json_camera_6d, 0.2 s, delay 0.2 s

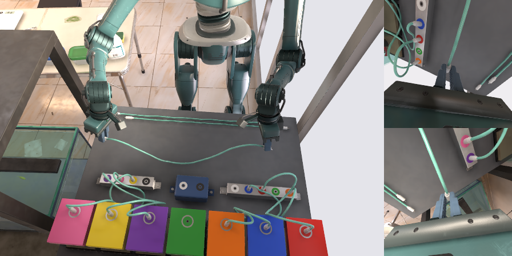R -301 29 882, -20 62 76, -37 67 -64, 10. L 251 58 870, 17 72 67, 0 -68 73, 10. Base. Camera 881, -1 -53 -85
{"right": {"position": [-0.301, 0.029, 0.882], "rotation": [0.909, 0.405, -0.097, -0.368, 0.672, -0.643], "gripper": 0.010}, "left": {"position": [0.251, 0.058, 0.870], "rotation": [-0.986, 0.123, 0.116, 0.001, -0.679, 0.734], "gripper": 0.010}, "base": [0.000, 0.000, 0.000]}

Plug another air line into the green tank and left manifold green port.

{"right": {"position": [-0.254, 0.063, 0.821], "rotation": [0.855, 0.370, -0.363, -0.518, 0.579, -0.630], "gripper": 0.000}, "left": {"position": [0.245, 0.088, 0.811], "rotation": [-0.973, 0.133, -0.189, -0.231, -0.618, 0.752], "gripper": 0.000}, "base": [0.000, 0.000, 0.000]}
